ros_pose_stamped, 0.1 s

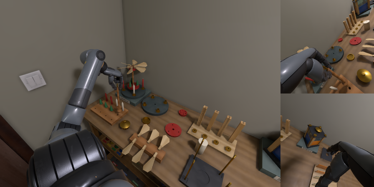R 549 -256 1150, 0 0 -100, 100 0 0, 96, tips 17 -13 122, 29 106 123, 6 107 125, -18 107 121. L 358 651 1065, 3 -2 -100, -99 13 -3, 0, tips 16 -34 123, 24 -56 125, 6 -44 68, -13 -41 60. Base. Head 54 36. Camera 101 71 1471, 48 65 -59, 81 -59 0
right_pose: {position: {x: 0.5487, y: -0.2557, z: 1.1496}, orientation: {x: 0.707, y: 0.707, z: 0.000, w: 0.000}}
right_gripper: {position: 0.0960}
right_thumb: {thumb_x: 0.0168, thumb_y: -0.0127, thumb_z: 0.1219}
right_index: {index_x: 0.0291, index_y: 0.1060, index_z: 0.1235}
right_middle: {middle_x: 0.0056, middle_y: 0.1070, middle_z: 0.1246}
right_ring: {ring_x: -0.0180, ring_y: 0.1068, ring_z: 0.1211}
left_pose: {position: {x: 0.3584, y: 0.6512, z: 1.0647}, orientation: {x: -0.658, y: 0.753, z: -0.016, w: 0.005}}
left_gripper: {position: 0.0000}
left_thumb: {thumb_x: 0.0155, thumb_y: -0.0342, thumb_z: 0.1231}
left_index: {index_x: 0.0243, index_y: -0.0561, index_z: 0.1251}
left_middle: {middle_x: 0.0056, middle_y: -0.0437, middle_z: 0.0679}
left_ring: {ring_x: -0.0133, ring_y: -0.0406, ring_z: 0.0596}
base: {forward: 0.0000, left: 0.0000, turn_left: 0.000}
head: {pan: 0.941, tilt: 0.628}

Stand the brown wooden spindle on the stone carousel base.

right_pose: {position: {x: 0.5494, y: -0.2558, z: 1.1492}, orientation: {x: 0.707, y: 0.707, z: 0.000, w: 0.000}}
left_pose: {position: {x: 0.4018, y: 0.6358, z: 1.0746}, orientation: {x: -0.645, y: 0.764, z: -0.016, w: 0.005}}
left_thumb: {thumb_x: 0.0182, thumb_y: -0.0424, thumb_z: 0.1210}
left_index: {index_x: 0.0233, index_y: -0.0477, index_z: 0.1221}
left_middle: {middle_x: 0.0056, middle_y: -0.0437, middle_z: 0.0662}
left_ring: {ring_x: -0.0132, ring_y: -0.0414, ring_z: 0.0578}
head: {pan: 0.940, tilt: 0.629}
